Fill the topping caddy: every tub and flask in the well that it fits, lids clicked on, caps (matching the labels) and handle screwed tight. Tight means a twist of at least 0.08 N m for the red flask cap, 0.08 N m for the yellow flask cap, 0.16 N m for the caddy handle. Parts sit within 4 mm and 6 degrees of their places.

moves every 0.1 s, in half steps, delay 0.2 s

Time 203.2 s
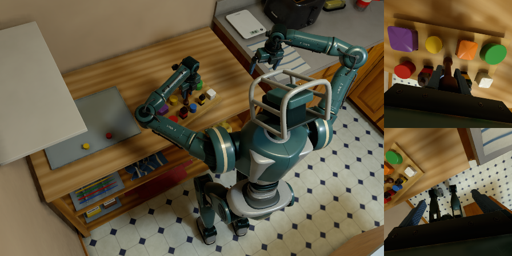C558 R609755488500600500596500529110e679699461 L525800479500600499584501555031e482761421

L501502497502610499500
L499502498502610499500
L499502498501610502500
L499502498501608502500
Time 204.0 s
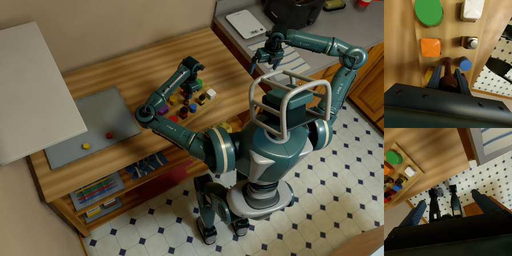C558 R609755488500600500596500530110e679699461 L525800479500600499546499411031e481761421

L497500499503608501500
L497500499503608501500
L498500501503610501500e497496495
L498500501504610499500
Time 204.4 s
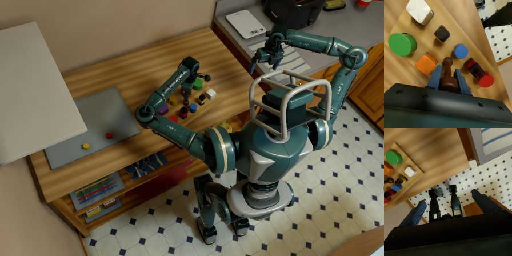C558 R609755488500600500596500529110e679699461 L525800479500600499465499406031e482761421

L498500501504610499500
L498500501502610499500
L498500501502610499500e498498497
L500500500502602499500
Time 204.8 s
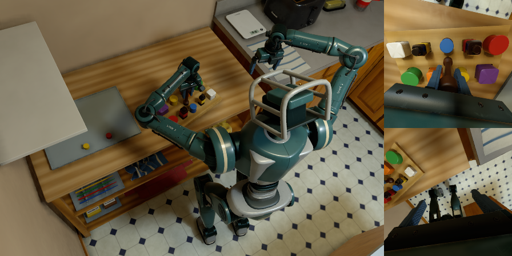C558 R609755488500600500596500529110e679699461 L525800479499600499407499463031e481761420

L500500500502562499500
L500500500502522499500
hold
hold
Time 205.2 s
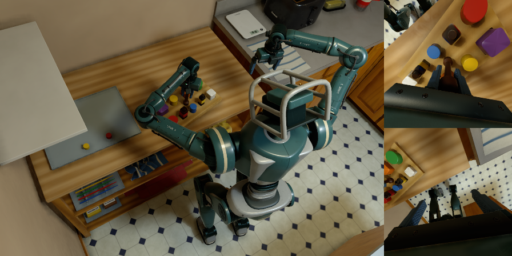C558 R609755488500600500596500529110e679699461 L525800479500600500405500530031e481761420

L500500500500500500510
hold
hold
hold
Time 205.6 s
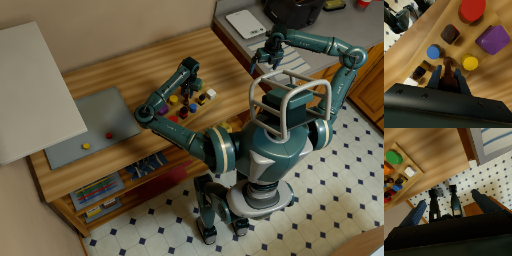C558 R609755488500600500596500529110e679699461 L525800479500600500405500532035e481761420

L500500500499492498500
L500500500499454498500
L500500500500412500500
L500500500500394500500e500496500
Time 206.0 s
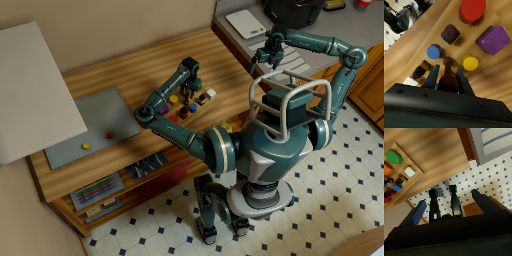C558 R609755488500600500596500529110e679699461 L525800479500600500404500529041e481761420

L501500502499390498500
L500500500499390498500
L500500500499392498500
L500500500500392500500
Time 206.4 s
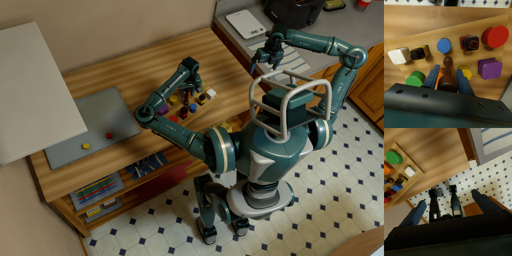C558 R609755488500600500596500529110e679698461 L525800479500600500410500457041e481761420

L500500500498390501500e501496502
L500500500499390498500
L500500500499390498500
L500502500499390498500
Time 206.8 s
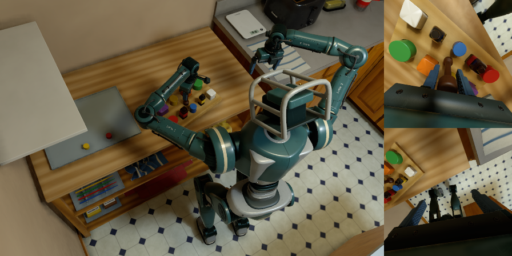C558 R609755488500600500596500529110e679698461 L525800479500600500471500404041e481761420

L500500500499392498500e500498500
L502500499499392498500
L500498500498390501500
L500500500497390499500e502498503
